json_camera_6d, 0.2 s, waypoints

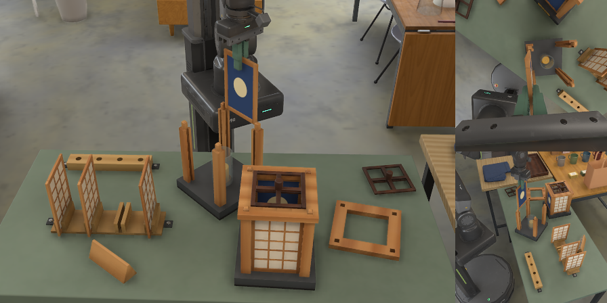R 31 -218 1368, 2 80 60, -75 40 -52, 5. Base. Camera 1013, -2 -80 -60
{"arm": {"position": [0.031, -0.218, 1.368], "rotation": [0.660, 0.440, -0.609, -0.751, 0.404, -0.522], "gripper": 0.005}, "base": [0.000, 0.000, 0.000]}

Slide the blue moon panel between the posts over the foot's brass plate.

{"arm": {"position": [0.032, -0.207, 1.376], "rotation": [0.660, 0.440, -0.609, -0.751, 0.404, -0.522], "gripper": 0.005}, "base": [0.000, 0.000, 0.000]}
